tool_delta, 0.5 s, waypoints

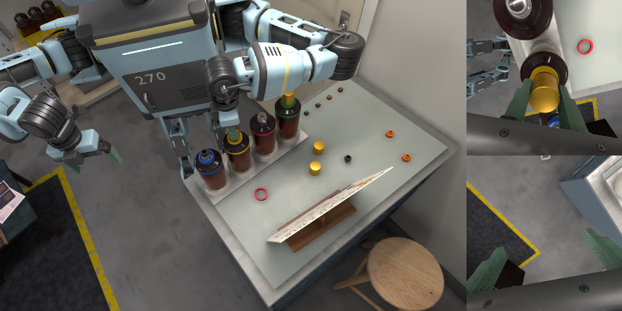R -457 623 377, 0 100 0, 99 0 13, 110. L -93 670 491, 0 100 0, 11 0 -99, 35. Base. Camera 910, -12 85 51, 99 14 0

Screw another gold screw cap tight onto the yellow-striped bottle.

R500500500 L500500503500500628465 B500500500
